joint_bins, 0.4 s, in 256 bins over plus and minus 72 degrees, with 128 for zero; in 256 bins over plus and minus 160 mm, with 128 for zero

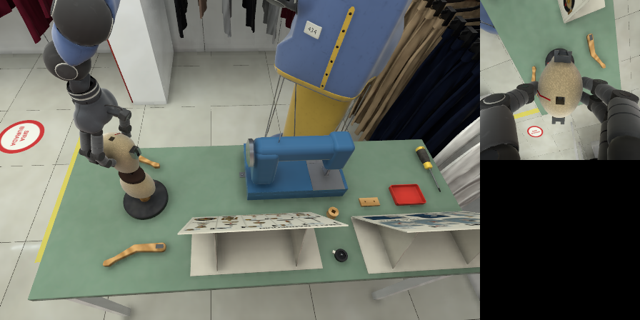R joints 129 25 -136 81 -69 38 124, 899 -272 319, 0 0 -100, 97 25 0, 69, tips 0 -47 177, 15 45 178, -15 45 178. Torso joints 629. Base. Camera 1094 238 904, -49 -30 -82, -55 83 3

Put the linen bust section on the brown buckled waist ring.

122 131 134 129 125 121 128 91 128 128 128 128 128 128 128 128 128 128 128 128 128
